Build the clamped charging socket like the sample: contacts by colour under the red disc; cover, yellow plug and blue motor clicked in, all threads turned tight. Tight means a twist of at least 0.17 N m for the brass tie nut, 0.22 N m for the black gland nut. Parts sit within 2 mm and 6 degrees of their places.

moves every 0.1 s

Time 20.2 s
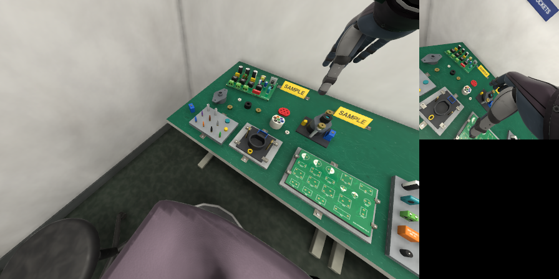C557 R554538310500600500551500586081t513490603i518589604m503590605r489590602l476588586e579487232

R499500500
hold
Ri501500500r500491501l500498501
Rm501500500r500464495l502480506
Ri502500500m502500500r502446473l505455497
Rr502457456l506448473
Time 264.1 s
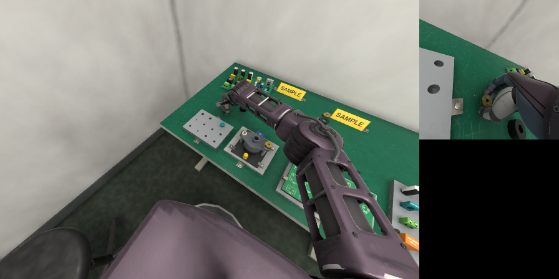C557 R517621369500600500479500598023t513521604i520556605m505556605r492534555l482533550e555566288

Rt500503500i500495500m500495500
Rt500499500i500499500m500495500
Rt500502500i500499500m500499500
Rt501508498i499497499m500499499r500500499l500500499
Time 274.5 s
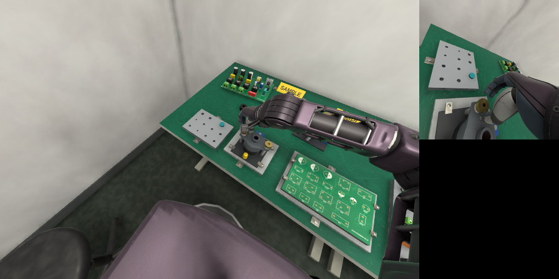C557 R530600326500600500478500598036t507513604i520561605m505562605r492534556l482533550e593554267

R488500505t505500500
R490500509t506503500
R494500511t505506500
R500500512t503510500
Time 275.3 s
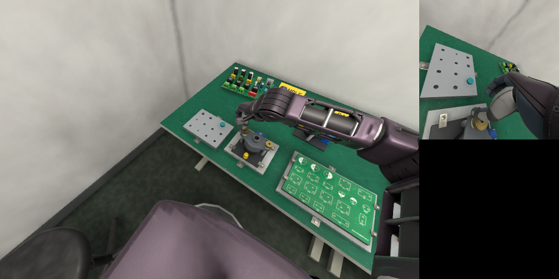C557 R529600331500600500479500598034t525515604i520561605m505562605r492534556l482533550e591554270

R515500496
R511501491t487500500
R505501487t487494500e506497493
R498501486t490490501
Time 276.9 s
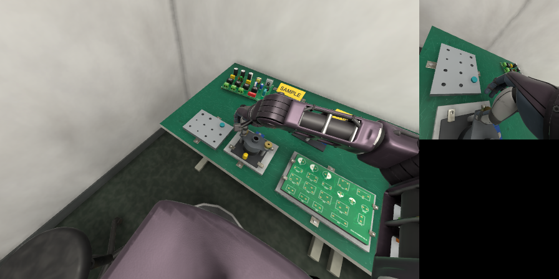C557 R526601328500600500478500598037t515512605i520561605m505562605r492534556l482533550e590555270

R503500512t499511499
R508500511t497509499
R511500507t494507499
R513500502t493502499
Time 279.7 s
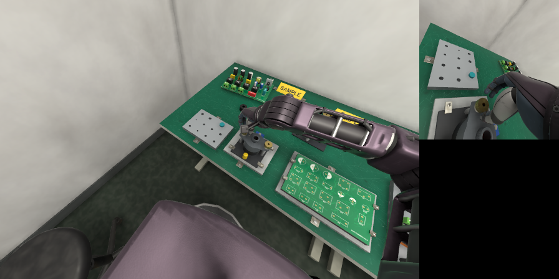C557 R530601326500600500478500598035t507514604i520561605m505562605r492534556l482533550e593555267

Rt506499500
Rt505501500
Rt504502500
R499499500t503503500
R498499502t502504500
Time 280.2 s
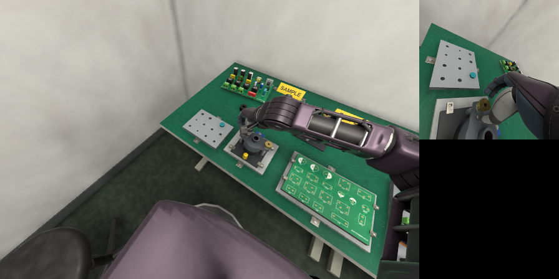C557 R530601326500600500478500598037t513512605i520561605m505562605r492534556l482533550e593555267

R497498503t502505500
R494499502t502506500
R493499502t502508500
R492499503t502510499
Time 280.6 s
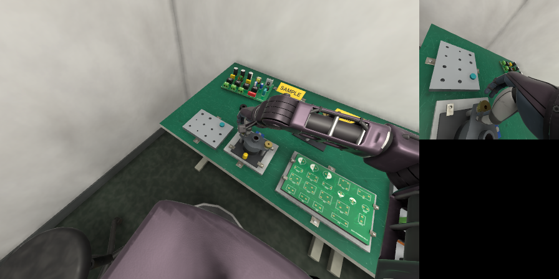C557 R529601326500600500478500598038t512511605i520561605m505562605r492534556l482533550e592555268

R493499504t502511499
R494500506t502513499e494496506
R496500507t501514498
R498499508t499514498
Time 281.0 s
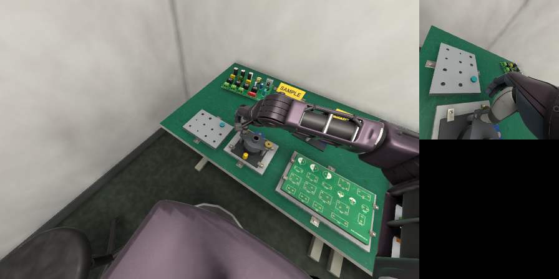C557 R527601328500600500478500598035t517514605i520561605m505562605r492534556l482533550e590554270

R501500507t496513498
R503500507
R504500506t494504499
R505500505t493500500
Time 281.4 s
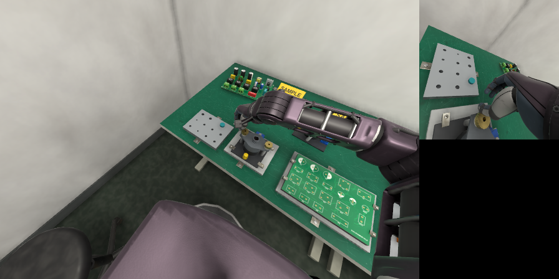C557 R527601330500600500478500598023t517526603i520561605m505562605r492534556l482533550e590554270

R506500503t493497500
R507501501t493494501
R506501499t495492501
R505501498t497490501
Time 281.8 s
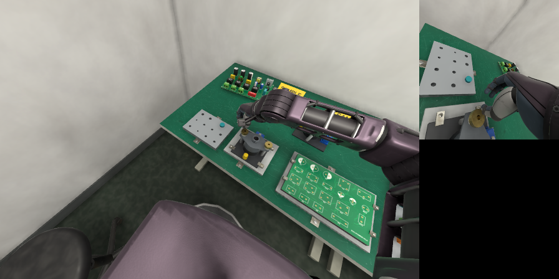C557 R530601331500600500479500598022t511527603i520561605m505562605r492534556l482533550e591554269

R504501496t498489501
R504501494t499488501
R503501493t501487502
R501501492t502485502
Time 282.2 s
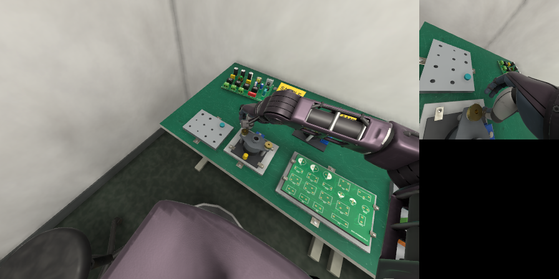C557 R532601330500600500479500598026t508523603i520561605m505562605r492534556l482533550e592554267

R498501491t504485502
R497501491t505486501
R495500492t507489501
R494500495t506497500
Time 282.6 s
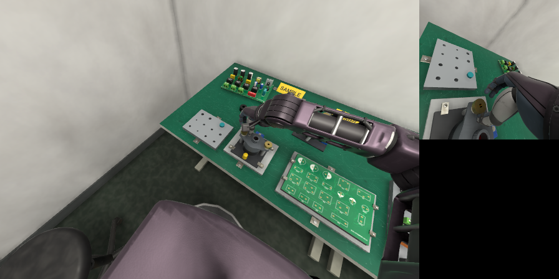C557 R531601327500600500478500598041t512508605i520561605m505562605r492534556l482533550e593555267

R494500497t502505500
R496500498t500508500
Rt499509500
Rt500509500
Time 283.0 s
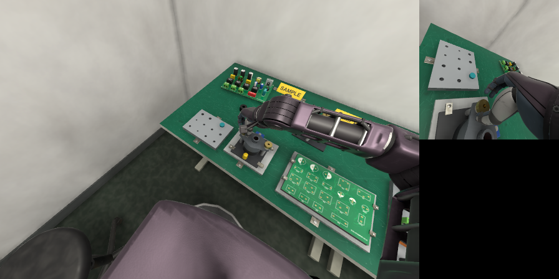C557 R530601326500600500478500598038t512511605i520561605m505562605r492534556l482533550e593555267

Rt500510499
Rt501510499
R499500497t501511499
R500500491t502511499
R500500491499490500500t502511499
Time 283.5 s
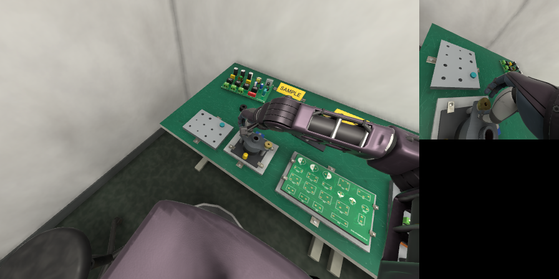C557 R530601325500600500478500598032t512517605i520561605m505562605r492534556l482533550e594555266

R500499495499476500500t502508499
R500499499500466500500t501504499
R499499500501463500500t501502499
R499499501501473500500t501500500
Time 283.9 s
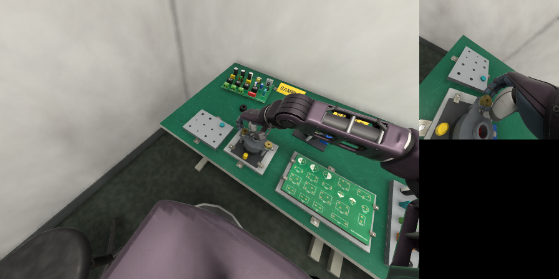C557 R530601323500600500442500581026t514523604i520561605m505562605r492534556l482533550e596553263

Rt500498500
Rt499498500
R498500499t499497500
Rt499501500i500498500m500498500
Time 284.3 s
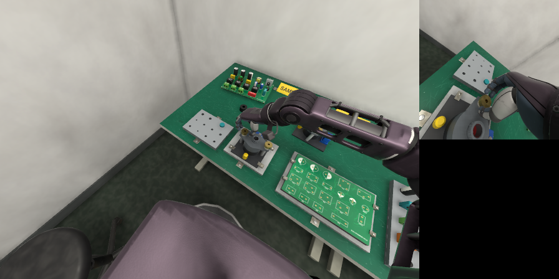C557 R531601323500600500433500574029t514520604i520561605m505562605r492534556l482533550e597553263

Rt499503501i500495500m500495500
R499500500t499503501
Rt500503500i500495500m500495500
Rt500499500i500495500m500495500
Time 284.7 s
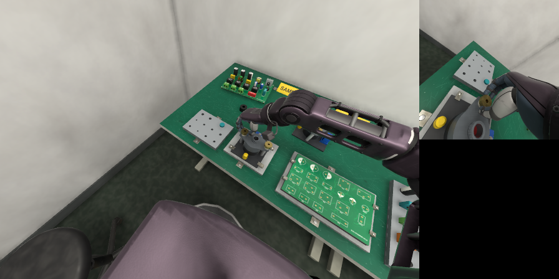C557 R530601323500600500433500574022t513522605i520556605m505557605r492534556l482533550e597553263

Ri500495500m500495500
Rt500501500i500499500m500499500
Rt501513497i499495498m500496498r500500499l500500499
Rt502523492i498490496m500491495r500500497l501500498
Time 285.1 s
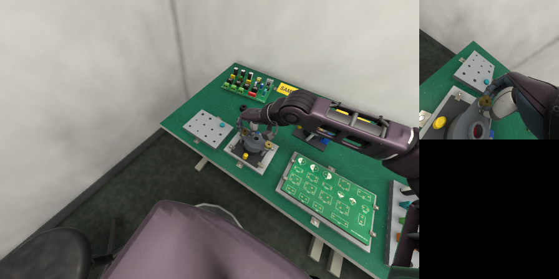C557 R530601323500600500433500574018t513523604i520554605m505554605r492534555l482533549e597553263

Rt503528489i498487495m500487494
Rl501500498
Ri498486495r500500498l500500498
Rr500500498
Rt502526489r500500498l500500498
hold
Rr500500498l500501498
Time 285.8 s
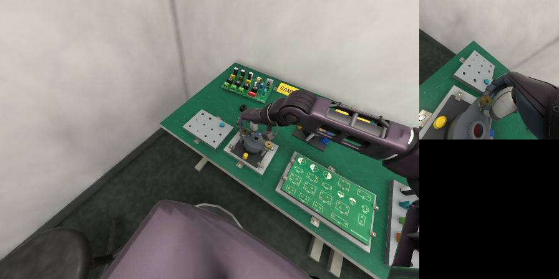C557 R530601323500600500433500574016t513525604i520553605m506554605r492534551l482533545e597553263

R499500500500505500500e500496500
R499500500499512500500
R499500500499518499500m499487494r500501498l500501499
R499500500500519499500
